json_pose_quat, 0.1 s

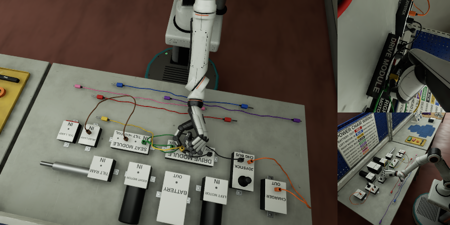R 779 74 913, 75 -52 -41, 58 82 3, 9, tips 25 45 155, 25 88 156, 9 62 103, -14 57 89, -30 56 83. Base. Camera 968 47 1790, -37 -6 -93, -18 98 1
{"arm": {"position": [0.779, 0.074, 0.913], "rotation": [0.524, 0.261, 0.796, -0.152], "gripper": 0.009, "thumb": [0.025, 0.045, 0.155], "index": [0.025, 0.088, 0.156], "middle": [0.009, 0.062, 0.103], "ring": [-0.014, 0.057, 0.089], "little": [-0.030, 0.056, 0.083]}, "base": [0.000, 0.000, 0.000]}

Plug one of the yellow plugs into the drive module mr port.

{"arm": {"position": [0.779, 0.075, 0.931], "rotation": [0.521, 0.243, 0.803, -0.157], "gripper": 0.012, "thumb": [0.026, 0.043, 0.155], "index": [0.024, 0.090, 0.157], "middle": [0.008, 0.062, 0.105], "ring": [-0.014, 0.057, 0.092], "little": [-0.030, 0.056, 0.084]}}
